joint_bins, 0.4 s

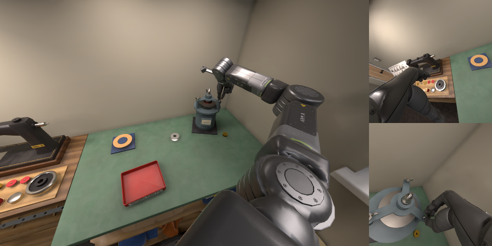R joints 97 85 -91 82 -126 85 -105, 397 -688 268, 0 0 -100, 20 -98 0, 6, tips 15 34 124, 24 54 127, 6 56 125, -10 41 57, -21 41 52. L joints 111 38 -86 95 -103 86 -122, 531 146 418, 0 0 -100, -100 0 0, 96, tips 15 12 123, 21 -106 124, 4 -106 125, -13 -107 122, -28 -104 102. Torso joints 349. Base. Head -44 40. Camera 58 -62 650, 54 -53 -65, -69 -72 1

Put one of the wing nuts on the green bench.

135 134 136 136 128 139 118 0 129 130 128 128 127 127 128 128 128 127 130 127 128 129 127 128 128 128 128 128 128 128 255 128 128 128 128 128 128 128 128 128 128 128 128 128 128 128 128 128 128 128 128 128
